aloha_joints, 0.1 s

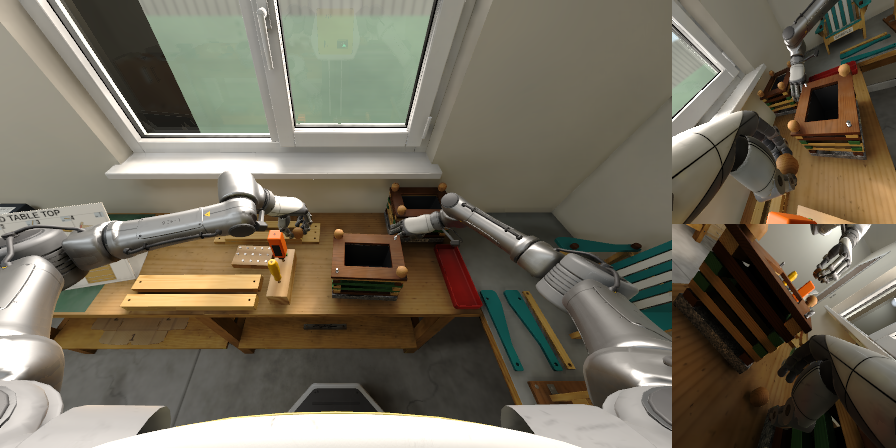R joints 39 46 -46 71 109 -54 -93, 669 -257 84, 26 20 -94, -5 98 20, 45, tips 14 20 134, 25 81 135, 7 81 136, -11 82 132. L joints 48 56 -61 125 54 -55 23, 564 117 259, 0 0 -100, -57 82 0, 22, tips 16 -32 134, 25 -71 135, 7 -70 135, -12 -66 131. Torso joints 851. Base. Head 0 49. Camera 135 -1 787, 66 0 -75, 0 -100 0
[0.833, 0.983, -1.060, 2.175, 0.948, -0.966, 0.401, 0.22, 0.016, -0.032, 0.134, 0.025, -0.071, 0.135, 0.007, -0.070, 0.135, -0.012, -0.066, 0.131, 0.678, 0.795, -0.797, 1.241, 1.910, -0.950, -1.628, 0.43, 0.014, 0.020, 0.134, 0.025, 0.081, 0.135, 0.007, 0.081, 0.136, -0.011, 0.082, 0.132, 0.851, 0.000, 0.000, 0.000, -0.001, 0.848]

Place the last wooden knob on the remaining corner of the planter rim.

[0.833, 0.983, -1.060, 2.174, 0.949, -0.966, 0.400, 0.07, 0.016, -0.051, 0.128, 0.023, -0.059, 0.131, 0.007, -0.065, 0.133, -0.012, -0.067, 0.131, 0.685, 0.734, -0.799, 1.163, 1.896, -0.947, -1.667, 0.43, 0.014, 0.021, 0.134, 0.025, 0.081, 0.135, 0.007, 0.081, 0.136, -0.011, 0.082, 0.132, 0.851, 0.000, 0.000, 0.000, -0.004, 0.848]
